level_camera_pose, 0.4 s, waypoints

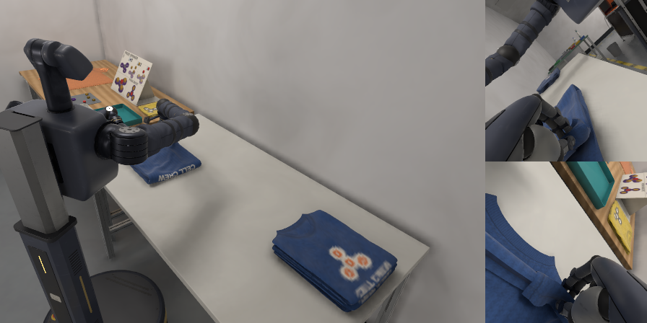R -350 821 1541, 34 94 1, -59 21 78, 3, tips 16 40 123, 21 59 125, 4 58 125, -13 55 122, -28 55 109. L -519 821 1399, 34 90 -29, -57 44 70, 0, tips 16 -44 122, 19 -60 126, 4 -58 125, -12 -53 122, -27 -55 109. Base. Camera 876, 2 52 85, 100 -5 0
R413705635534594501441521578003t500500500i500500500m500500500r500500500l500500500 L370705600534590471443544570000t500500500i500500500m500500500r500500500l500500500 B500500500

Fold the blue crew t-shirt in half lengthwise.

R412706636534594501441521578000t502528486i499482493m500491495r500498499l500499500 L370706600534589471443544570000t503474486i501520492m501509496
